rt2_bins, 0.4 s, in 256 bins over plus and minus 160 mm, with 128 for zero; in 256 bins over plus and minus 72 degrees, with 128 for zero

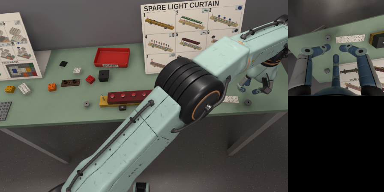R 360 -555 110, 0 0 -100, 68 73 0, 26, tips 0 -25 146, 17 10 145, -17 10 144. Base. Camera -29 -196 722, 53 5 -85, -3 -100 -7

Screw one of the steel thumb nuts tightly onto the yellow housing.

0 119 105 100 128 128 143 194 128 128 128 128 128 128 128 128 128 128 128 128
